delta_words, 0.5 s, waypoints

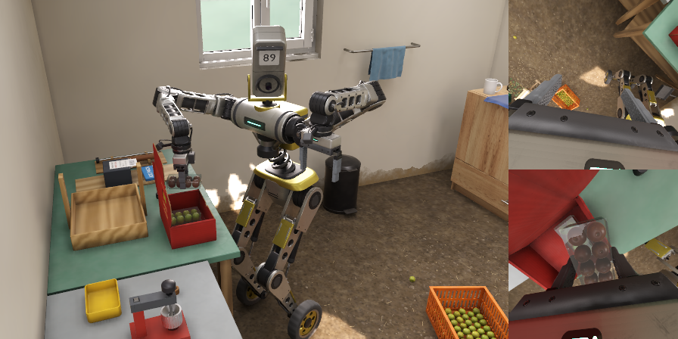R -264 765 1508, 0 100 0, 1 0 100, 60. L 186 598 1239, 0 100 0, -70 0 72, 110. Base. Camera 909, 0 43 90, 100 1 0

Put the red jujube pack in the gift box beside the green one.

R right 23 down 17 near 131 ccw 21 close 3 L right 0 B500500500
